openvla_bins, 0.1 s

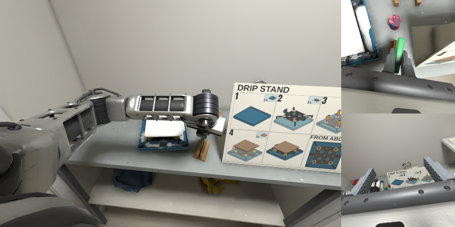R 344 -137 39, 6 -45 89, 100 4 -5, 110. L 128 65 548, 21 37 90, 92 25 -31, 13. Base. Head 33 38. Camera 500, 0 -79 -61

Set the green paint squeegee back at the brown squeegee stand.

128 128 128 128 128 128 255 128 129 128 128 128 128 0 128 128 128 128 128
